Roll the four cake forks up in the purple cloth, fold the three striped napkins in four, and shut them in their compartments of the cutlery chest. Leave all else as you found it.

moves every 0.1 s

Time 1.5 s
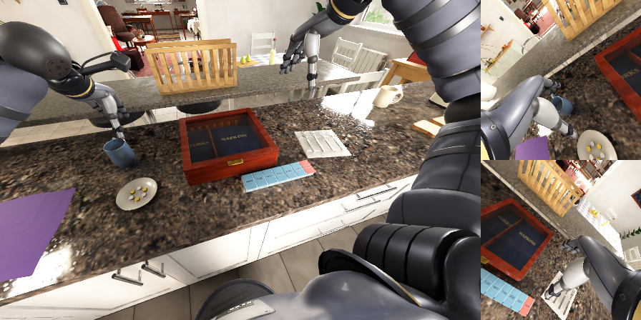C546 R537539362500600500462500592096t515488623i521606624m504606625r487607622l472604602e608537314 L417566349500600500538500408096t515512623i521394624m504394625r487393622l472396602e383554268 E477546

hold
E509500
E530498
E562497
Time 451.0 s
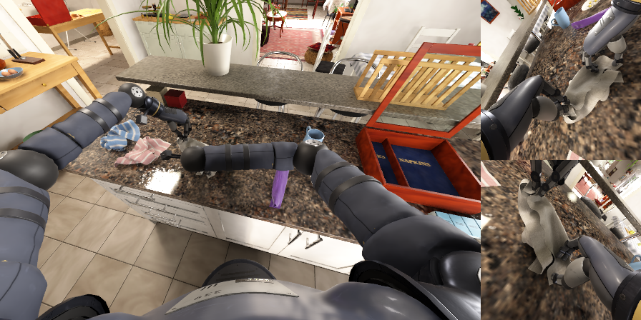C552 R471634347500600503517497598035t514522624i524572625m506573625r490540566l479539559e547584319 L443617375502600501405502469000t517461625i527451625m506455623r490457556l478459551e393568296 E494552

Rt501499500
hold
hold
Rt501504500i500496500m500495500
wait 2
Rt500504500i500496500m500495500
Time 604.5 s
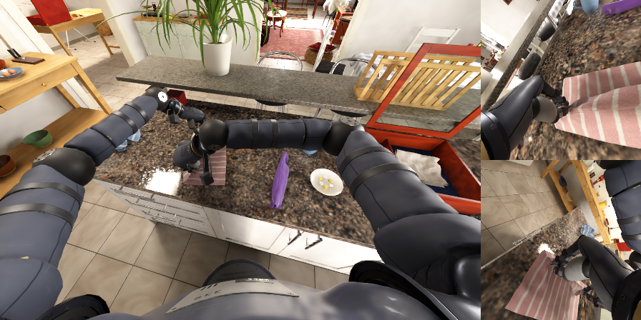C552 R460615332500596529400501498000t515537625i525549625m507550627r490543556l478542551e563570323 L457623388502600504414504449000t514464625i523453625m507451626r490457556l478458551e405574303 E494552

R511508500 L505503500
R510508500 L506503500
R511508500 L506503500499500500500
R511508500e512501498 L506503500
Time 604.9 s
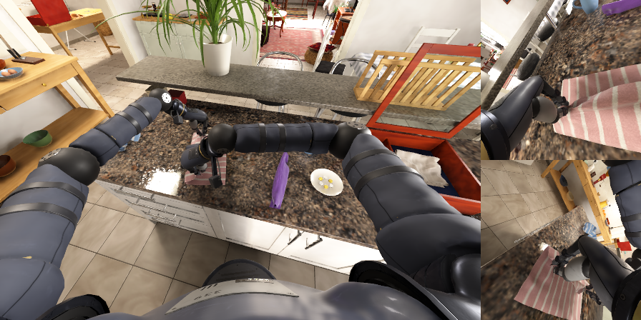C552 R465619332500596529400501498000t515537625i525549625m507550627r490543556l478542551e568572322 L459625388502600503414503449000t514464625i523453625m507451626r490457556l478458551e407574303 E494552

R511508500 L505503500
R511507500 L505503501499500501500
R511508500 L505503501
R511508501 L506502500
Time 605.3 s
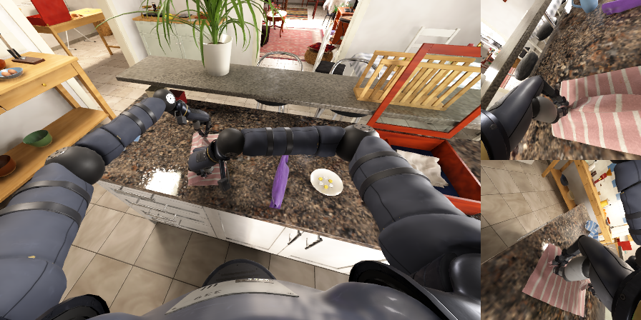C552 R469622333500596529400501498000t515537625i525549625m507550627r490543556l478542551e572574321 L461626388501600502414502449000t514464625i523453625m507451626r490457556l478458551e409574304 E494552

R510508500 L506503500
R510508500 L506503500
R510507500 L505503500499500500500
R509506500 L504502500
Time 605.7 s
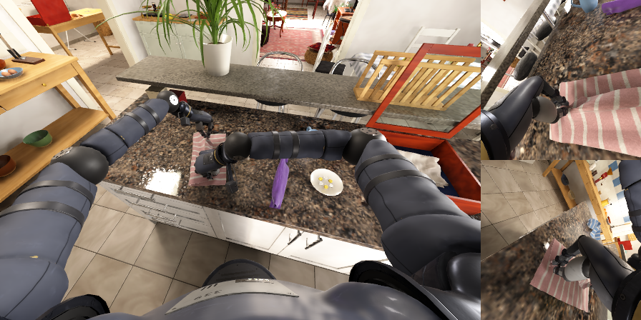C552 R474626333500596529400501498000t515537625i525549625m507550627r490543556l478542551e577575319 L464628388501600501414502449000t514464625i523453625m507451626r490457556l478458551e411575305 E494552

R506504500 L503501501
R503502500 L502501500
hold
hold
hold
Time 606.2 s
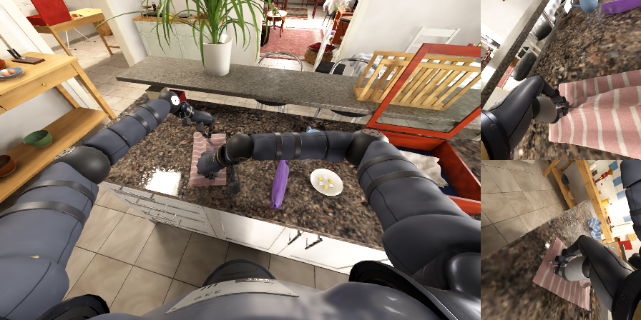C552 R475626333500596529400501498000t515537625i525549625m507550627r490543556l478542551e578576319 L464628388501600501414502449000t514464625i523453625m507451626r490457556l478458551e412575305 E494552

hold
R502501500 L502500500
R503502500 L504500500
R504504500498500501500 L506501500
R505505500497500501500 L508501501
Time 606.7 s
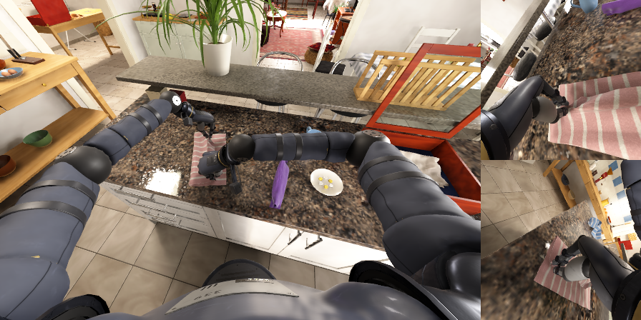C552 R476627333500596528400500498000t515537625i525549625m507550627r490543556l478542551e580576318 L466628389501600501414502449000t514464625i523453625m507451626r490457556l478458551e413575306 E494552

R506505500497500500500 L509502501
R507505500 L510502500
R507505500498500500500 L509502500500500501500
R506505500497499500500 L508501500
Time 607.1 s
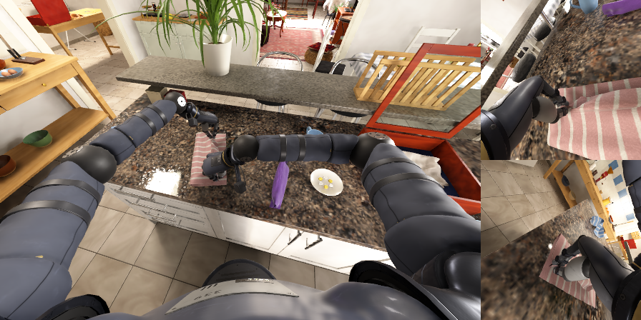C552 R479630333499597525400500498000t515537625i525549625m507550627r490543556l478542551e582577317 L470629389501600501414501449000t514464625i523453625m507451626r490457556l478458551e415576307 E494552

R504504500 L507501500
R503503501499500500500 L505501500
R502502500
L501500500
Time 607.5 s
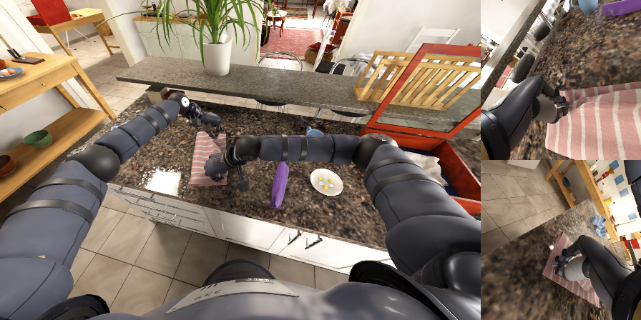C552 R480631333499597523400500497000t515537625i525549625m507550627r490543556l478542551e583577317 L472629389501600501414501449000t514464625i523453625m507451626r490457556l478458551e417576307 E494552

hold
L500500500
hold
Rm499493496 Lt503483495
Rt501509497i498499499m499499497r500499502l500499501 Lt502491497i500498500m499501498r500501502l500501501
Rt500499499i500509501m500509499r500497506l500499503 Lt501505499i501485502m500486499r500501504l501503503
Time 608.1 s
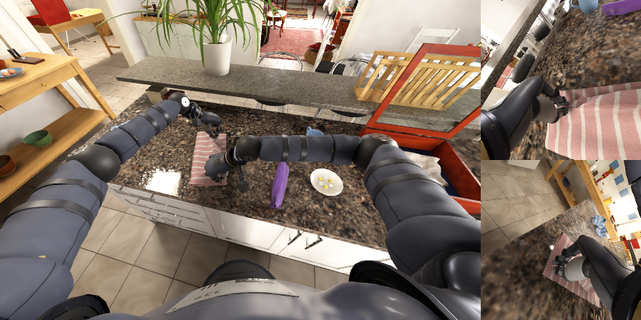C552 R480631333499597523400500497000t515537625i525550626m507550627r490543556l478541551e583577317 L472629389501600501414501449000t514464625i523452625m507451626r490457556l478458551e417576307 E494552

Rt500491499i500516501m499516499r500497508l501498507 Lt501515500i502477502m500478500r500503507l501502507
Rt500488499i500515499m500516499r500498507 Lt501519500i501477500m500478499r500502508
Rt500490500i499511499m500510500 Lt500514500i500483499m500485500
Rt500496500r500500502l500500502 Lt500505500i499493499l500500502
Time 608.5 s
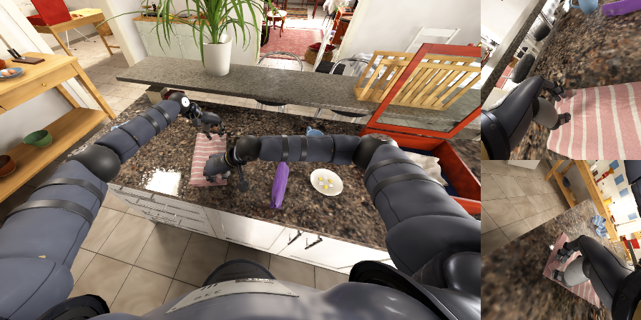C552 R480631333499597523400500497023t515528624i524565625m506567625r490540564l479539558e583577317 L472629389501600501414501449037t515480624i524428626m507428625r490460565l479461558e417576307 E494552

Rr500500502l500500502 Lt500501500
Lr500500501l500500501
Ll500500501
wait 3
R503500500 L501500500
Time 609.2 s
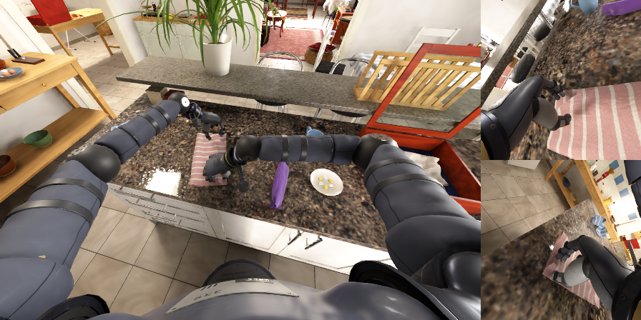C552 R480631333499597523400500497025t515527624i524567625m507567625r490540566l479539560e583577317 L472629389501600501414501449040t515481624i524426626m507426625r490460566l479461560e417576307 E494552

R506500500 L502501501
R507501500 L503502501
R507501500 L503502501
R507501500 L503502501
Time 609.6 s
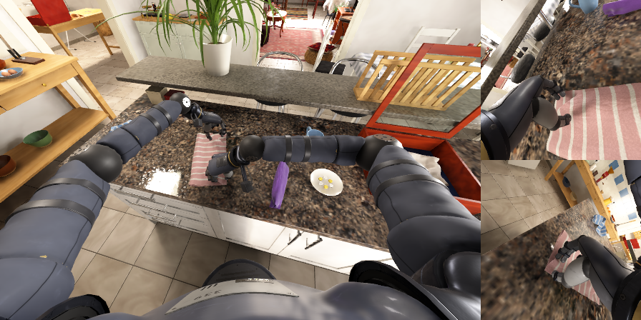C552 R483631333499597523400500497025t515527624i524567625m507567625r490540566l479539560e586577316 L473630389501600501414501449040t515481624i524426626m507426625r490460566l479461560e418576307 E494552

R507501500 L502502501
R507501500 L502501502
R507501500 L503501502
R507501500 L503501501
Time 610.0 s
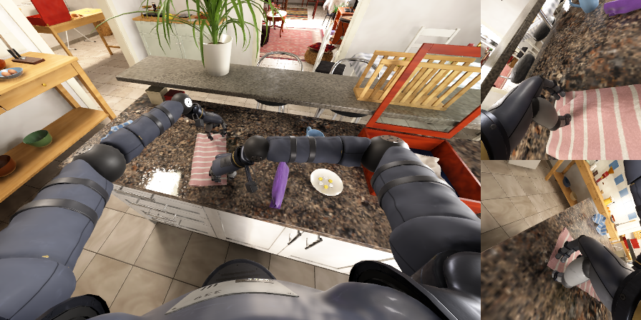C552 R486632333499597523400500497025t515527624i524567625m507567625r490540566l479539560e589577315 L474631390501600501414501449040t515481624i524426626m507426625r490460566l479461560e420576308 E494552

R506501500 L502502501
R504500500
hold
R500500500
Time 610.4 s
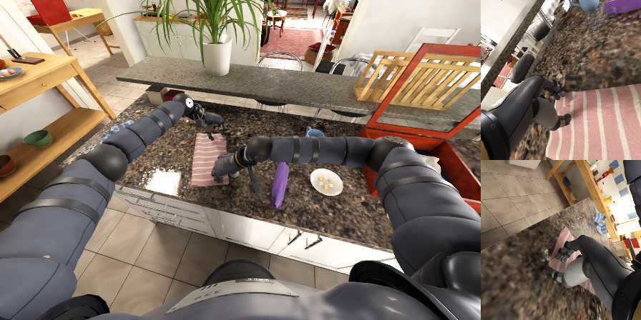C552 R487632333499597523400500497025t515527624i524567625m507567625r490540566l479539560e590577314 L475631390501600501414501449040t515481624i524426626m507426625r490460566l479461560e421577308 E494552

hold
R500499500t500496500i500504500m500504500 L500499500t500501500i500499500m500499500
R500494500t500487500i500512500m500512500 L500495500
R500487500t500483500i500516500m500517500 L500490500
R499480500499501500500e500487504 L500485499
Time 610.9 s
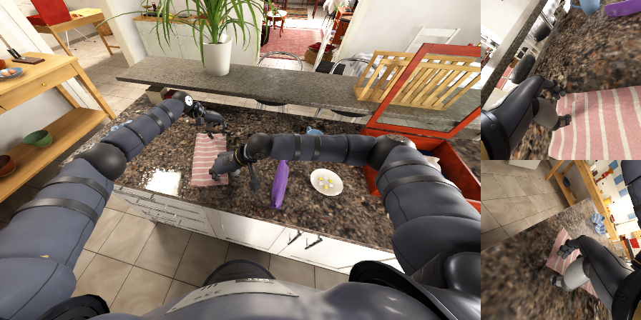C552 R487629333499597522400500497051t515514625i524580625m507581626r490540566l479539560e590576314 L475629390501600501414501449042t515482624i524425626m507425625r490460566l479461560e420576308 E494552

R499476502499502500500e500484505 L499481499
R497481505499507501500 L497479499e493488501
R495490507498512501500 L493480498499500499500e490488499
R494496509498514502500 L489484496499499499500
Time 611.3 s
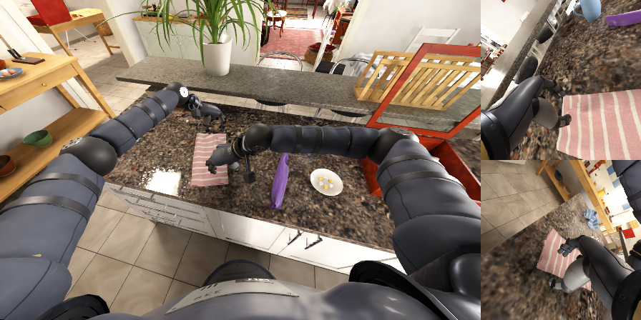C552 R486622335501598520400499510060t515510624i524584625m507585625r490540566l479539560e589571316 L473620390501600500414501448042t515482624i524425626m507425625r490460566l479461560e417571309 E494552

R494498510499514502500 L485488494
R493498510499514501500 L483490493500499500500
R493499509498514501500 L482491493500498500500
R494499509498514502500 L481491494500498500500
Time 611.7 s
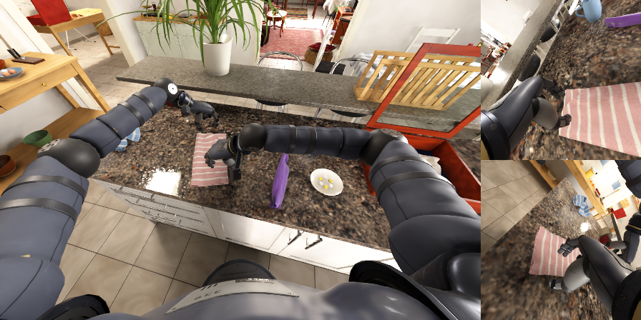C552 R483621339502599517405497531060t515510624i524584625m507585625r490540566l479539560e586574317 L465616387501600501416501446042t515482624i524425626m507425625r490460566l479461560e409570306 E494552

R494498510499514502500 L482492494500498500500
R495498510499514501500 L482492493
R494499509499514501500 L482492493500498500500
R494499510499514501500 L482491493
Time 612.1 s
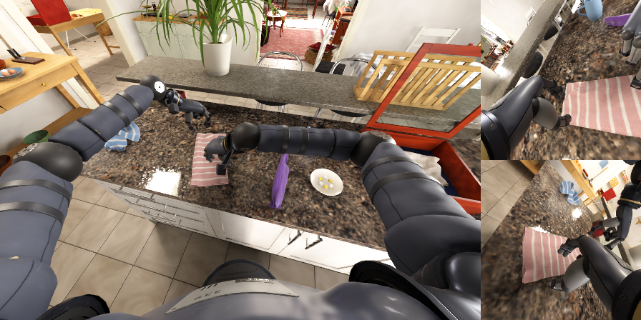C552 R481621344503599515414496550060t515510624i524584625m507585625r490540566l479539560e582576318 L457612384501600501417502444042t515482624i524425626m507425625r490460566l479461560e402569302 E494552

R494498510499514502500 L482491493500498500500
R494498510499514502500 L482492493e486493493
R494499509498514501500 L482492493499499500500
R494499510498514501500 L482491494500498500500
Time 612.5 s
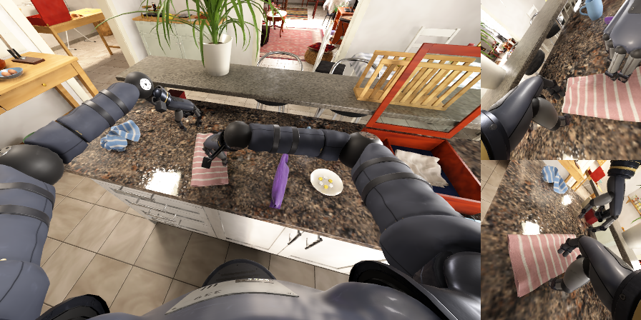C552 R478620348504599511427495568060t515510624i524584625m507585625r490540566l479539560e576578319 L449608381501600501418501442042t515482624i524425626m507425625r490460566l479461560e395566298 E494552

R494499510499514502500 L481492493500498500500
R494498510499514502500 L482492493500498500500
R494498509499514501500 L482492493
R495498509499514501500e484499503 L482491493500498500500
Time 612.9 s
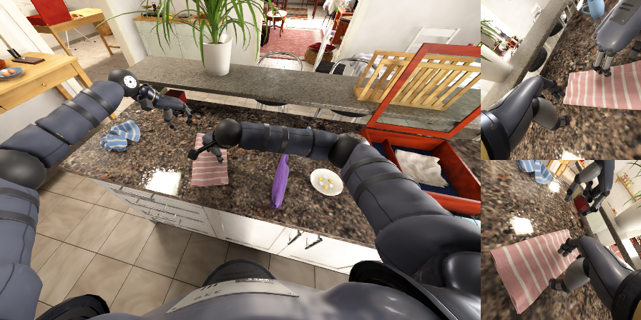C552 R476619352503600508443495582060t515510624i524584625m507585625r490540566l479539560e570579320 L441605379501600501420502440042t515482624i524425626m507425625r490460566l479461560e390565294 E494552

R495499510499514501500e485498503 L482492494
R494499510499514502500 L482492494499499500500
R494499510498514502500 L482492493499498500500
R494498510498514501500 L482491493500498500500
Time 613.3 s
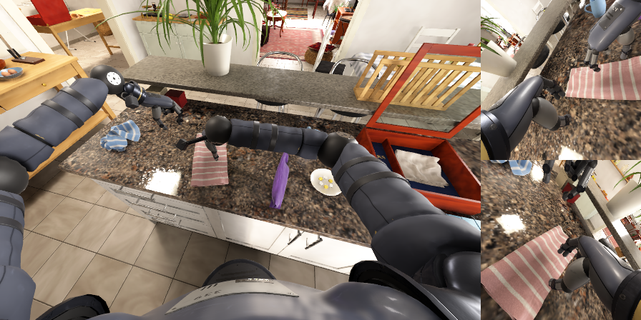C552 R473619357502600505461496592060t515510624i524584625m507585625r490540566l479539560e563579321 L433601376501600501422501438042t515482624i524425626m507425625r490460566l479461560e385564290 E494552

R494498509499514501500 L481491493500498500500
R494498509499514501500 L482491493
R495499509499514502500 L482491493500499500500
R495498510499514502500 L482492494500498500500
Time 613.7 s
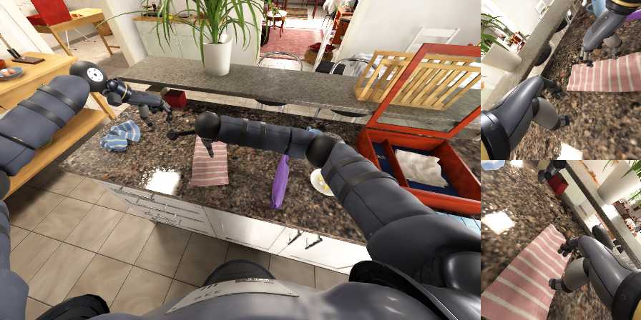C552 R471618361501600503482497598060t515510624i524584625m507585625r490540566l479539560e556580321 L425598373501600501423502436042t515482624i524425626m507425625r490460566l479461560e381563286 E494552

R495499509498514501500 L483492494500498500500
R495499508499511501500 L486493495e493493492
R496499505500508501500 L490495496500499500500e495494495
R499499503 L495498498
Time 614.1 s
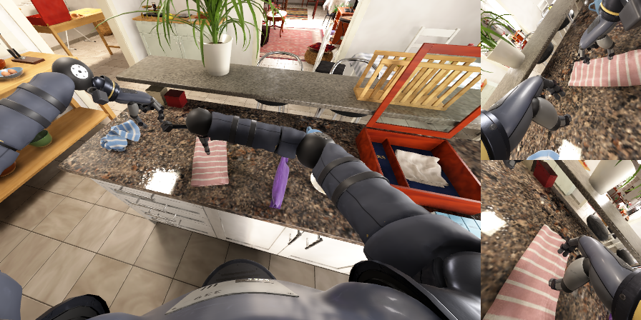C552 R469618364500600501497499600060t515510624i524584625m507585625r490540566l479539560e550580321 L420595371501600501425502434042t515482624i524425626m507425625r490460566l479461560e378560282 E494552

R501499501500501500500 L499499499
hold
hold
R500504500
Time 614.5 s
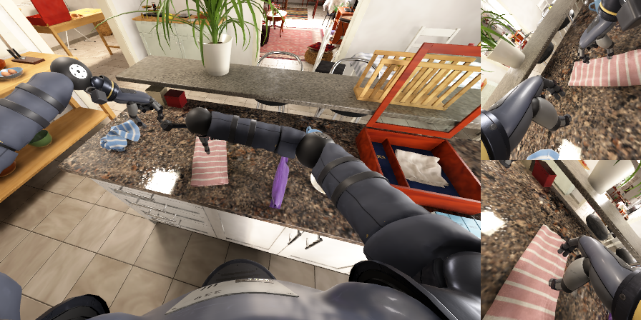C552 R469617364500600501497499600060t515510624i524584625m507585625r490540566l479539560e549579321 L420595371501600501425502434042t515482624i524425626m507425625r490460566l479461560e378560282 E494552

R500508501
R500513501500499500500
R500515501500498500500e502503499 L501500500
R501517501500498500500
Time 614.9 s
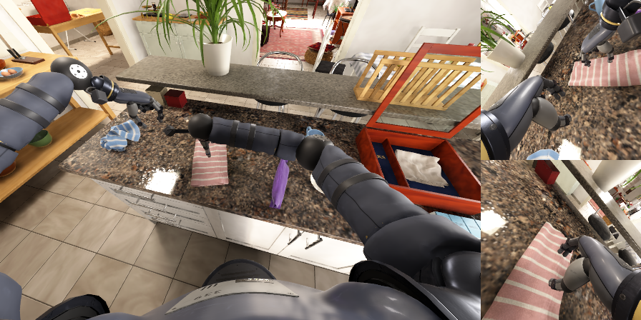C552 R469623364500600501495499600060t515510624i524584625m507585625r490540566l479539560e549581320 L420595371501600501425502434042t515482624i524425626m507425625r490460566l479461560e378561282 E494552

R501516502500498500500
R501514501500498500500
R501510501
hold
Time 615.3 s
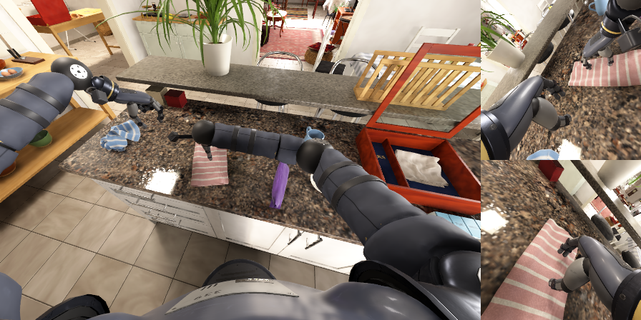C552 R469629365500600501493499600060t515510624i524584625m507585625r490540566l479539560e550584319 L420595371501600501425502434042t515482624i524425626m507425625r490460566l479461560e378561282 E494552

R500501500
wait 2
R500501500
R501502500
R501504499
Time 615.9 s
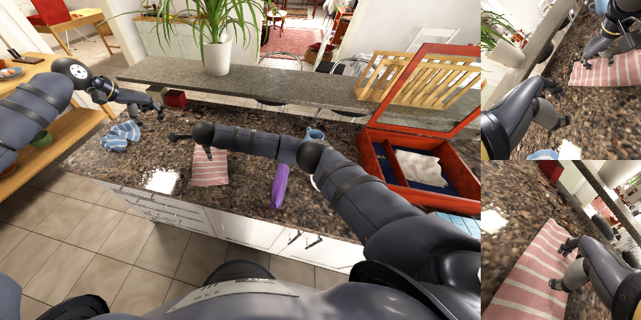C552 R469629365500600501493499600060t515510624i524584625m507585625r490540566l479539560e550584319 L420595371501600501425502434042t515482624i524425626m507425625r490460566l479461560e378561282 E494552

R501504499499499500500
R500505500
R500505500
R500504499
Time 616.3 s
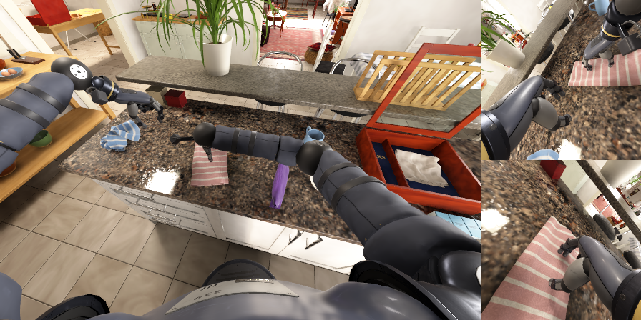C552 R469631365500600500492500600060t515510624i524584625m507585625r490540566l479539560e550585319 L420595371501600501425502434042t515482624i524425626m507425625r490460566l479461560e378561282 E494552

R500502500
hold
hold
hold
R500501500
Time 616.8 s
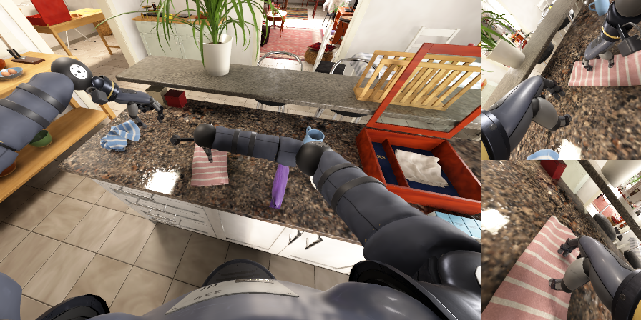C552 R469632365500600500492500600060t515510624i524584625m507585625r490540566l479539560e550585319 L420595371501600501425502434042t515482624i524425626m507425625r490460566l479461560e378561282 E494552

R500504500
R500506500
R501507500
R501507499
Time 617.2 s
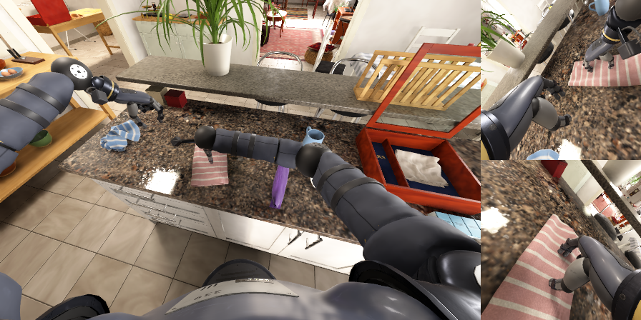C552 R469634365500600501492499600060t515509624i524584625m507584625r490540566l479539560e550586318 L420595371501600501425502434042t515482624i524425626m507425625r490460566l479461560e378561282 E494552

R501508499
hold
hold
R500508500
hold
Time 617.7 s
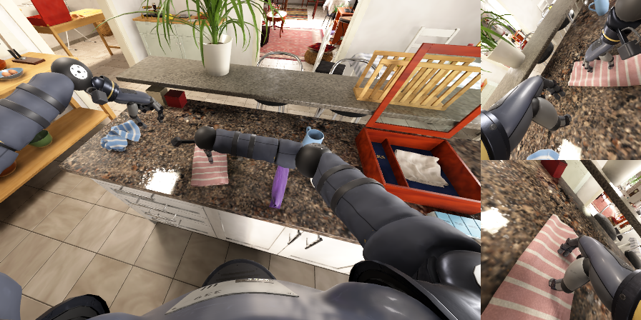C551 R469634365500600501492499600060t515509624i524584625m506584625r490540566l479539560e550587318 L420595371501600501425502434042t515482624i524425626m507425625r490460566l479461560e378561282 E494552

R501508499500500499500m500500501
hold
hold
hold
Rt500505500i500495500m500496500
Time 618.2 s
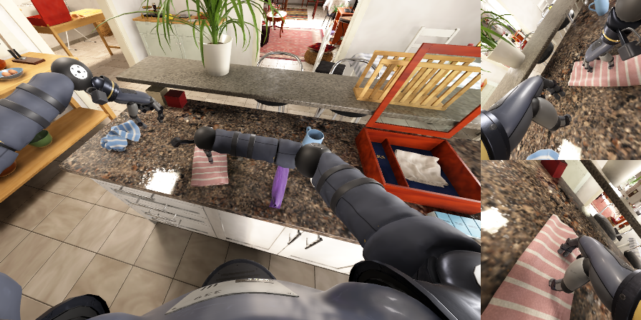C551 R469634365500600501492499600060t515509624i524584625m506584625r490540566l479539560e550587318 L420595371501600501425502434042t515482624i524425626m507425625r490460566l479461560e378561283 E494552

Rt500512500i500488500m500488500
Rt500505500i500498500m500498500r500500499
Rt501510500i500498500m500497500r500500497l500500498
Rt501513499i500497500m500498499l501500497
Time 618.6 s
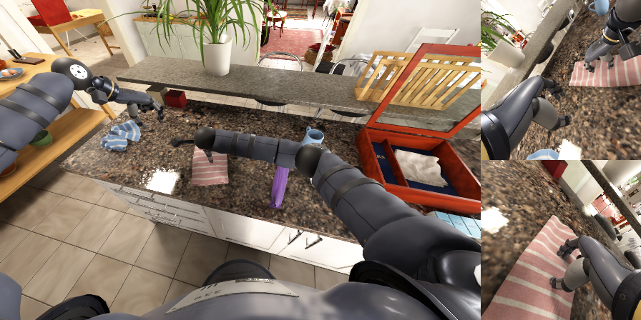C551 R469634365500600501492499600050t514513624i524578625m506579625r490540565l479539559e550587319 L420595371501600501425502434042t515482624i524425626m507425625r490460566l479461560e378561283 E494552

R501509501r500500497
Rm500496500r500500497l501501497
Rt501508499i499495499m500496500r500500497
Ri499495500m500496500r500500497l500500498
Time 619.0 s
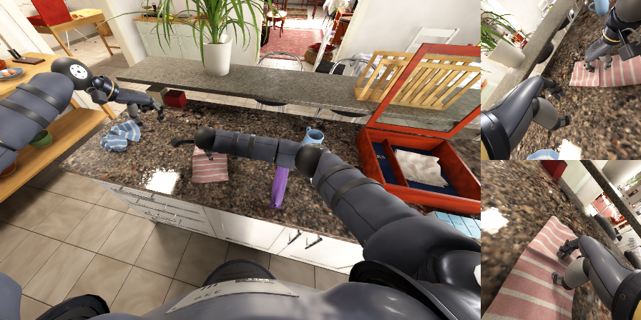C551 R469634365500600501492499600035t515524623i524575625m506574624r490540562l479540556e550587318 L420595371501600501425502434042t515482624i524425626m507425625r490460566l479461560e378561283 E494552

Rt501505500i500495500m500496500r500500497l500500498
Rt501504500i500495500m500497500l500500498
R502509499t501504500m500497500r500501497l500501498
Ri500496500l500501498
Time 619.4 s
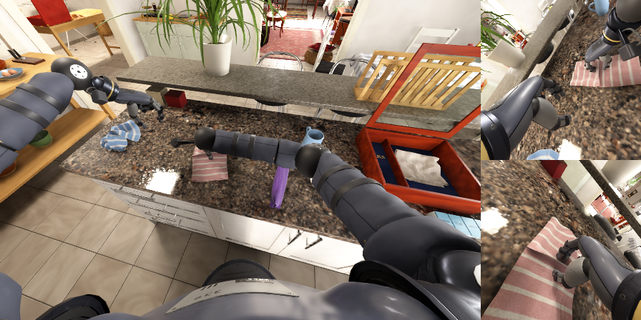C551 R469634365500600502492498600026t515529623i523570625m506570624r490540559l479540553e550587318 L420595371501600501425502434042t515482624i524425626m507425625r490460566l479461560e378561283 E494552

Rt500500501
R501510500t500498501i500498500r499502500
Rr499501501l500500501
Rt500497501m500500501r500500503l500499502
Rr500499503l500499503
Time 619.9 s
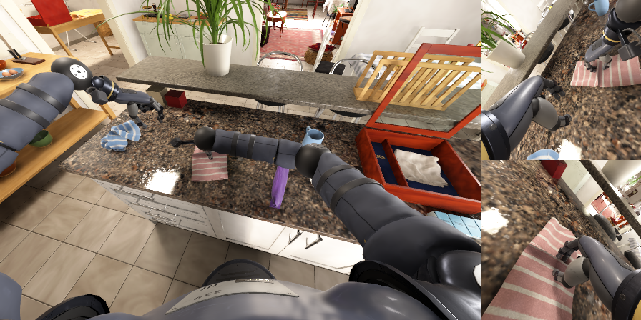C551 R469634366500600502492498600024t515530623i523568625m506569625r490541559l478540553e550587319 L420595371501600501425502434042t515482624i524425626m507425625r490460566l479461560e378561283 E494552

Ri500500501r500499503l501499503
Rt500498500i500499500r500500503l501499503
R502509499t500503500i500497500m500498500r500500501l501500501
Rt500506499i500496499m500496499r500501498l500501498
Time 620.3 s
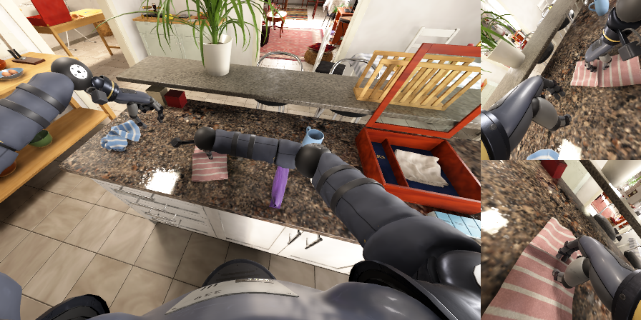C551 R469634365500600502492498600022t515530623i523567625m506567625r490541562l479540556e550587318 L420595371501600501425502434042t515482624i524425626m507425625r490460566l479461560e378561283 E494552

R501508499l500500498
Rt500505499i500496499r500500497l500501498
Ri500497500m500498500r500501497l500501498
hold
